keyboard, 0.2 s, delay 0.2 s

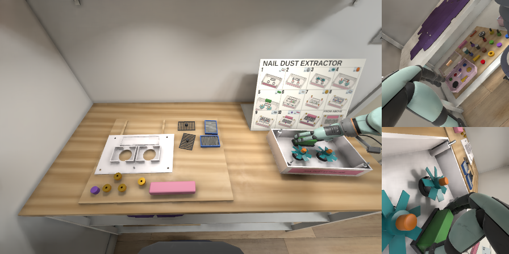R 473 472 344, 1 94 35, -100 -1 4, 65, tips 11 1 104, 17 79 105, 3 79 105. L -331 841 -102, 0 100 0, 0 0 -100, 81, tips 13 10 103, 18 -89 104, 3 -89 105. Base. Head 0 38. Camera 1310, 0 75 66, 100 0 0

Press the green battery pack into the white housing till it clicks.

R> f1 x15 thumb 1 3 -3 index 0 -3 -1 middle 0 -1 -1
